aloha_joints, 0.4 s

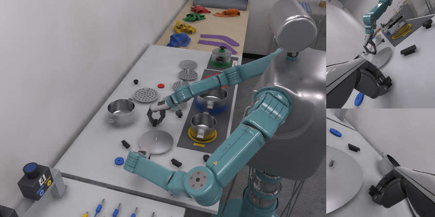R joints 59 2 -74 63 17 -51 51, 587 63 873, 16 6 -99, 92 35 17, 13, tips 15 31 124, 21 60 125, 4 59 125. L joints 30 61 -39 82 110 -54 -72, 456 343 873, 8 -15 -99, -44 88 -17, 13, tips 15 -33 124, 22 -61 125, 4 -61 126. Torso joints 361. Base. Camera -31 1001 1796, 42 -68 -60, -86 -52 0
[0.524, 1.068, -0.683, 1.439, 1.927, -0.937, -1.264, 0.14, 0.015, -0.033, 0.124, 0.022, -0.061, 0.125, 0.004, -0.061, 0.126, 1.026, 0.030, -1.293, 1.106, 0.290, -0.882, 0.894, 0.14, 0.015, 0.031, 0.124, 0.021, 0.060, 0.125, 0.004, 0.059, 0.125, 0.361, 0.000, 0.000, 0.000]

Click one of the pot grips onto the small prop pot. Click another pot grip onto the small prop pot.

[0.526, 1.102, -0.678, 1.508, 1.918, -0.932, -1.207, 0.00, 0.017, -0.046, 0.120, 0.020, -0.054, 0.123, 0.004, -0.057, 0.124, 1.047, 0.071, -1.286, 1.186, 0.346, -0.908, 0.842, 0.00, 0.016, 0.044, 0.120, 0.020, 0.051, 0.122, 0.004, 0.055, 0.123, 0.361, 0.000, 0.000, 0.000]
